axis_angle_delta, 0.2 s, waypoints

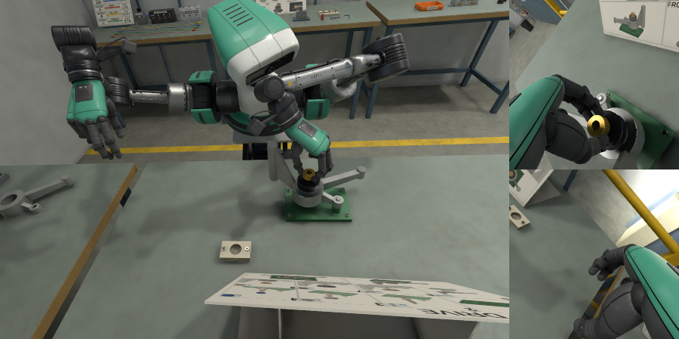R 539 -299 243, 0 0 -100, 97 26 0, 62, tips 15 8 124, 24 85 126, 6 86 125, -10 40 66, -21 39 59. L 528 141 124, 0 1 -100, -42 -91 -1, 22, tips 15 -28 124, 24 -64 125, 6 -65 125, -10 -40 63, -21 -39 57. Base. Camera 980 77 573, -72 -11 -69, -6 99 -9

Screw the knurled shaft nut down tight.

right position: 0.0 0.1 0.0; gripper: 6.3; thumb: 0.0 0.0 0.0; index: 0.0 0.0 0.0; middle: 0.0 0.1 0.0; ring: 0.0 0.0 0.0; little: 0.0 0.0 -0.1
left position: 0.0 0.1 0.1; rotation: -0.01 0.02 -1.00 27.0; gripper: 0.7; thumb: 0.1 -1.3 -0.4; index: -0.1 0.6 -0.2; middle: -0.1 0.7 -0.3; ring: 0.0 0.0 -0.2; little: 0.1 -0.1 -0.2
